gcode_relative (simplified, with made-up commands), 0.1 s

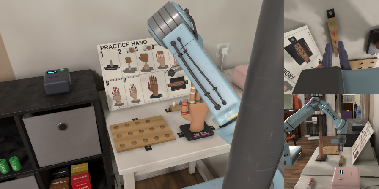R 596 -103 106, 0 -17 -99, -100 0 0, 14. Base. Camera -216 359 608, 83 -23 -51, -28 -96 -3

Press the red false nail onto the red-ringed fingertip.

G91 G1 X0.0 Y-0.2 Z-10.8 A-0.3 B0.0 C-0.1 S13.9
